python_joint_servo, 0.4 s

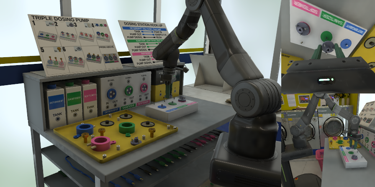R joints 36 47 74 0 58 -41, 475 -386 102, 0 0 -100, -8 100 0, 43. Torso joints 468. Base. Camera 93 826 418, 40 -88 -24, -91 -42 1
arm.servo_j([0.633, 0.822, 1.300, 0.000, 1.017, -0.717])
arm.gripper.move(0.043)
torso.move(0.468)
base.move(0.000, 0.000, 0.000)

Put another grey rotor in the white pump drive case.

arm.servo_j([0.641, 0.824, 1.294, -0.001, 1.021, -0.771])
arm.gripper.move(0.030)
